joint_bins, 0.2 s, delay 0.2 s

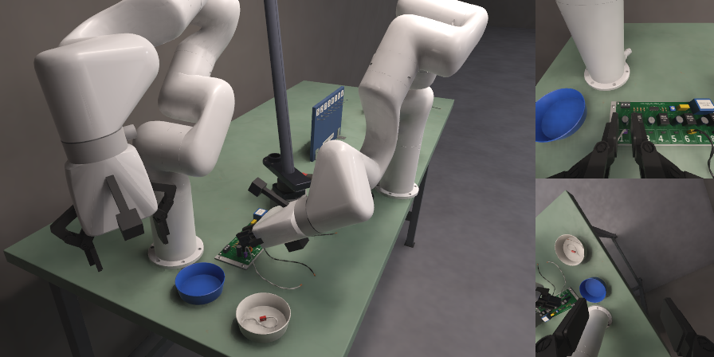R joints -52 -43 18 152 21 71 -50, 313 -445 227, 9 10 -99, 8 -99 -9, 89. L joints 37 31 25 119 64 51 -137, 171 -190 75, -68 -49 -55, -58 81 0, 16. Camera 838 -482 594, -79 40 -47, 45 89 0

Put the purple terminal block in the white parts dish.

128 128 128 128 128 128 128 255 128 135 128 126 129 125 124 47
